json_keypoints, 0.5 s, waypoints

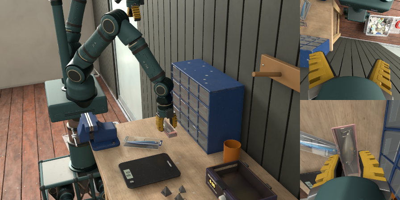R 375 -543 89, 5 0 -100, 100 1 5, 38. L 387 -72 490, 0 0 -100, 0 100 0, 87. Camera -93 -1749 823, 28 86 -42, 94 -33 -4
{"right": {"points": [369.6, -543.0, 208.8, 346.5, -543.0, 87.5, 404.5, -542.5, 90.4]}, "left": {"points": [386.6, -72.0, 610.4, 386.6, -18.6, 490.4, 386.6, -125.5, 490.4]}}

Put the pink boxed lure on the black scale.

{"right": {"points": [295.1, -699.1, 204.7, 289.4, -699.0, 84.3, 312.4, -698.9, 85.4]}, "left": {"points": [386.6, -72.2, 610.4, 386.6, -18.7, 490.4, 386.6, -125.7, 490.4]}}
